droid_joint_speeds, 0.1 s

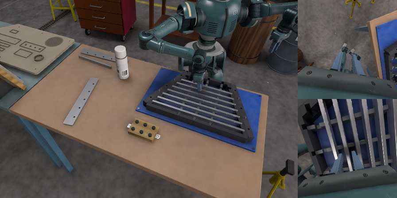R joints 87 60 -91 118 -94 76 3, 419 -208 74, 11 17 -98, 83 -57 0, 28. L joints 123 65 -101 129 112 -96 86, 325 246 209, 0 0 -100, 38 -92 -1, 28. Torso joints 468. Base. Camera 1193 -654 936, -65 12 -75, 18 98 0

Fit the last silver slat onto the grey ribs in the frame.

[0.36, 0.11, 0.31, -0.01, 0.47, 0.46, -0.11, 0.75, 0.01, -0.01, 0.01, 0.00, 0.01, -0.01, 0.01, 0.74, -0.003, 0.000, 0.000, 0.00]
